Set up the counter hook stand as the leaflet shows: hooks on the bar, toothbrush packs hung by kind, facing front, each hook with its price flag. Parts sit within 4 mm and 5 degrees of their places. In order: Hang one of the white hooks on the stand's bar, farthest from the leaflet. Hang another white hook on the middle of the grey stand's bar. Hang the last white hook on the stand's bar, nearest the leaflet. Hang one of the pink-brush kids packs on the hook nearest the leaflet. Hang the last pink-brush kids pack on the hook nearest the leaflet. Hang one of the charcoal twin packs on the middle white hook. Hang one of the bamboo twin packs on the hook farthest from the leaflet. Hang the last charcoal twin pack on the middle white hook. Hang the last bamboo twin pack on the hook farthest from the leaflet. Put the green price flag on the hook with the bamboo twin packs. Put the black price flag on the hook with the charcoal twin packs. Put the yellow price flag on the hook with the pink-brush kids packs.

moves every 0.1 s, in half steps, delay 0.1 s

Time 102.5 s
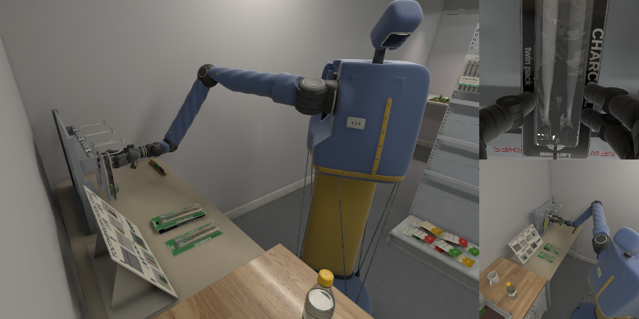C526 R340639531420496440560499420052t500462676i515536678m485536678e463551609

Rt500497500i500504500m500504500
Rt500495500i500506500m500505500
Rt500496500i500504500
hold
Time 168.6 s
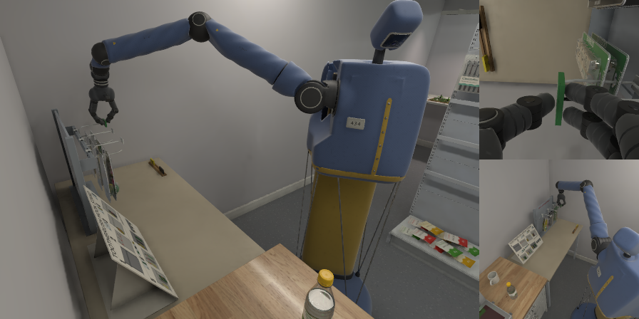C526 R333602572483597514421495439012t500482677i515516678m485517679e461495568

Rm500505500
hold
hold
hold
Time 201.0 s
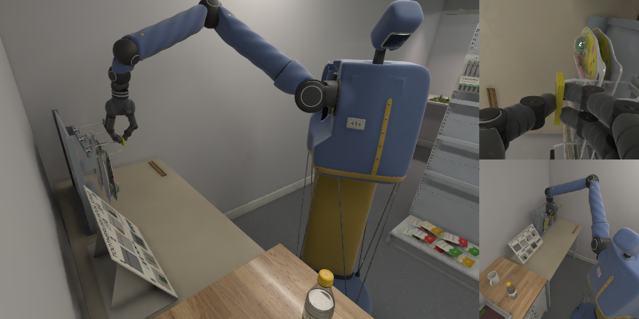C526 R378602512481597513422493438003t500487677i515512678m485511679e471481572

Rt500497500i500503500m500503500
Rt500495500i500505500m500507500
Rt500492500i500509500m500510500
Ri500507500
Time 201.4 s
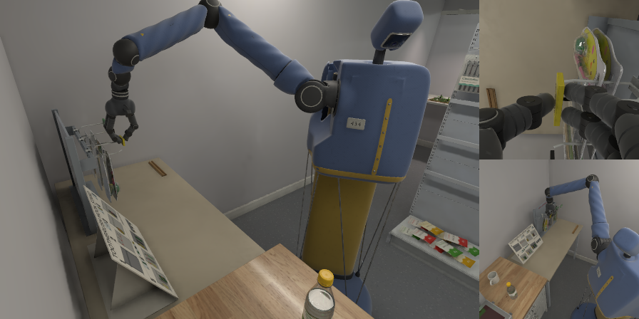C526 R378602512481597513422493438010t500483677i515515678m485515679e471481572

hold
Ri500502500
Rm500500499
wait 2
R504472501
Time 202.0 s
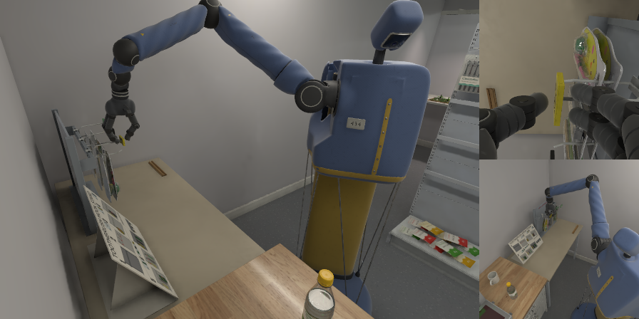C526 R378602512481597513422493438024t500476677i515522678m485523678e471481572

R511450502
R530438503
R554446504
R579458506
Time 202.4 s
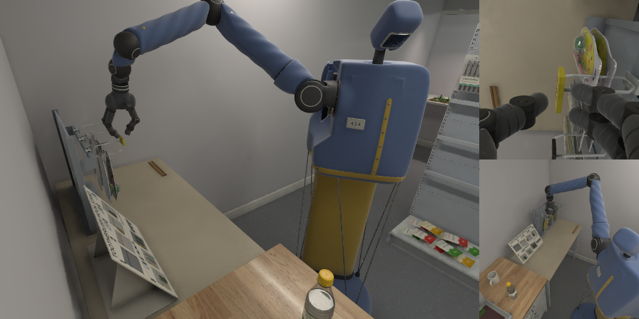C526 R380595512481597512422493438024t500476677i515522678m485522678e475477574

R599474508e539476540
R611482511e542478543
R615484509e541482544
R611486508e538486541
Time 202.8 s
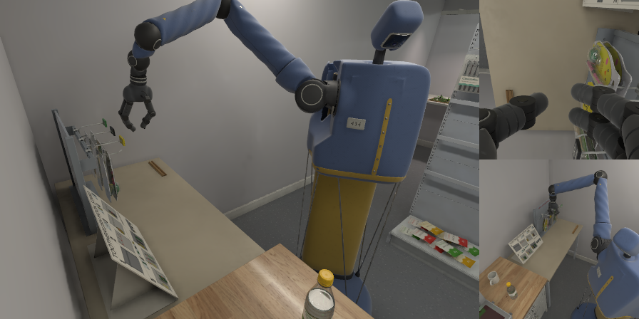C526 R399588514480597512422492437024t500476677i515523678m485522678e485470583

R601486507e534488537
R581490505e525492526
R557492504
R531496502
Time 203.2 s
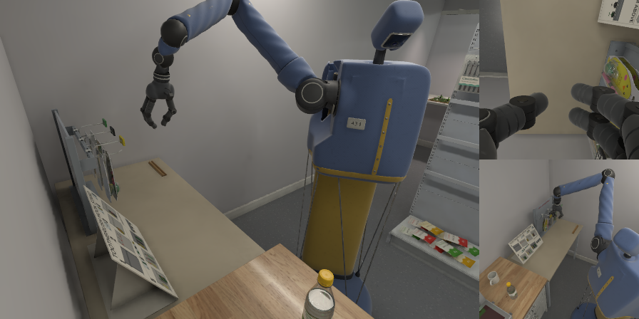C526 R419586515480597512422492437024t500476677i515523678m485522678e494467592

hold
hold
hold
hold
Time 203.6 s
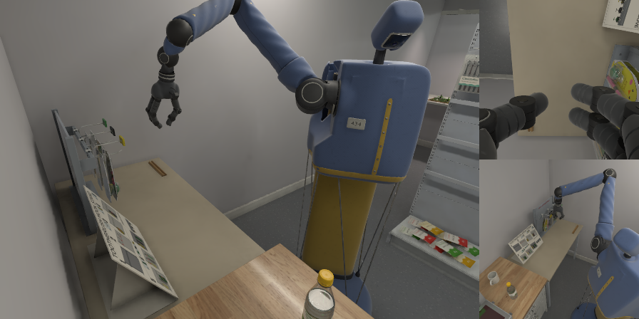C526 R423586516481597512422493438024t500476677i515523678m485522678e495466593

hold
hold
hold
hold
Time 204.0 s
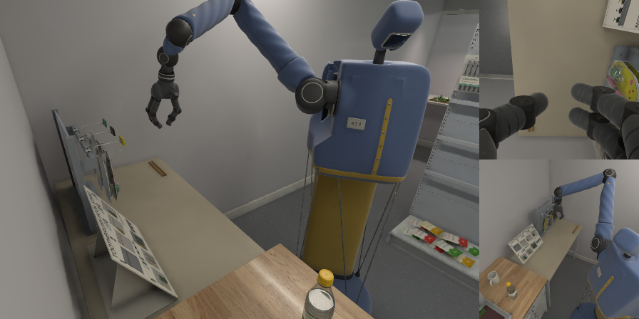C526 R423586516481597513422493438024t500476677i515523678m485522678e495466592

hold
hold
hold
hold
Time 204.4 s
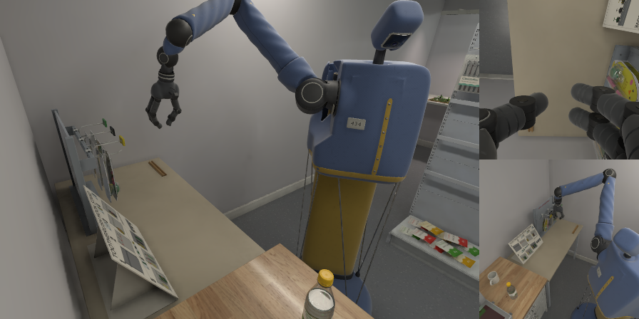C526 R423586516481597513422493438024t500476677i515523678m485522678e495466592

done
